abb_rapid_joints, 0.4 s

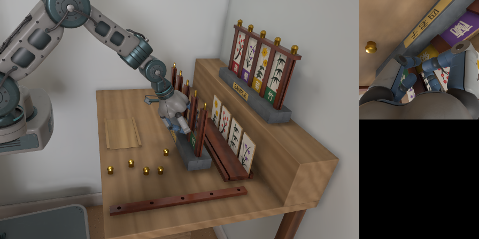R joints 85 -94 37 99 7 15 10, 612 -122 73, 50 -4 -87, 86 -7 50, 15, tips 0 -8 157, 21 0 125, 0 26 157, -21 0 125. Torso joints 580. Base. Camera 250 -878 595, 35 79 -50, 93 -36 9
MoveAbsJ [85.2,-93.9,37.1,98.6,6.7,14.9,9.6], vmax, fine, tool0;
g_MoveTo 14.9;
Set_thumb [0.0,-7.8,156.9];
Set_index [21.3,0.0,124.9];
Set_middle [0.0,26.1,157.5];
Set_ring [-20.9,0.0,124.8];
Set_torso [580.4];
Set_base [0.0,0.0,0.0];

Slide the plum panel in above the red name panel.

MoveAbsJ [84.4,-94.3,29.9,99.4,7.6,21.4,9.6], vmax, fine, tool0;
g_MoveTo 15.1;
Set_thumb [0.0,-7.7,156.9];
Set_index [21.5,0.0,125.0];
Set_middle [0.0,26.2,157.4];
Set_ring [-20.8,0.0,124.9];
